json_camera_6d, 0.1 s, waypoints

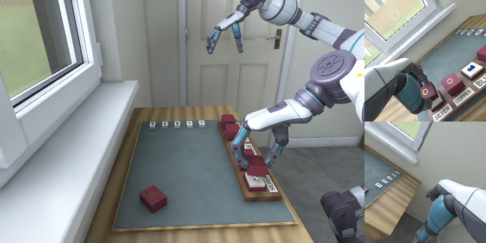R 203 -336 1108, 1 90 44, -100 3 -4, 119, tips 21 -14 152, 30 130 154, 6 130 155. L 184 94 587, -8 92 39, 99 11 -5, 38, tips 22 -28 153, 33 -87 155, 9 -86 154. Base. Camera 452, -1 -90 -44
{"right": {"position": [0.203, -0.336, 1.108], "rotation": [0.048, 0.439, -0.897, -0.999, 0.035, -0.037], "gripper": 0.119, "thumb": [0.021, -0.014, 0.152], "index": [0.030, 0.130, 0.154], "middle": [0.006, 0.130, 0.155]}, "left": {"position": [0.184, 0.094, 0.587], "rotation": [0.087, -0.385, 0.919, 0.993, 0.109, -0.049], "gripper": 0.038, "thumb": [0.022, -0.028, 0.153], "index": [0.033, -0.087, 0.155], "middle": [0.009, -0.086, 0.154]}, "base": [0.000, 0.000, 0.000]}

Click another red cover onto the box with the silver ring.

{"right": {"position": [0.202, -0.336, 1.107], "rotation": [0.048, 0.438, -0.897, -0.999, 0.034, -0.037], "gripper": 0.119, "thumb": [0.021, -0.014, 0.152], "index": [0.030, 0.130, 0.154], "middle": [0.006, 0.130, 0.155]}, "left": {"position": [0.189, 0.098, 0.590], "rotation": [0.021, -0.370, 0.929, 0.997, 0.074, 0.007], "gripper": 0.024, "thumb": [0.025, -0.060, 0.143], "index": [0.032, -0.069, 0.151], "middle": [0.008, -0.070, 0.149]}, "base": [0.000, 0.000, 0.000]}
